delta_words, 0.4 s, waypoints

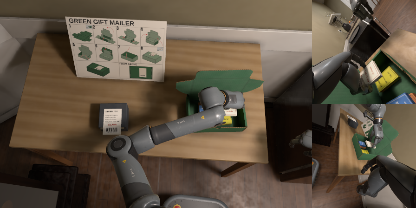R 534 1066 210, 0 100 -1, -75 0 66, 23, tips 17 19 124, 26 74 125, 6 44 74, -13 40 67. L 290 1086 398, 6 95 30, -100 7 -2, 34, tips 16 -10 124, 26 -77 125, 6 -45 63, -13 -42 57. Base. Camera 1213, -1 94 35, 100 2 0

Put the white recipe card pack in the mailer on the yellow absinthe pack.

R near 1 close 1t500500500i500500500m500500500r500500500 L down 48 close 16t502487499i499514498m500501501r500500500
